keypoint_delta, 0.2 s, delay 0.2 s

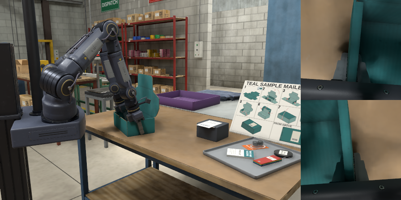R -57 424 1314, 27 96 12, 41 0 -91, 11. L -150 424 1528, 27 96 11, 41 -1 -91, 11. Base. Camera 443, 0 19 98, 100 2 0

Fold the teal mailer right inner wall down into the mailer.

R500499502503498505507498496 L499498499504498507507498498 B500500500
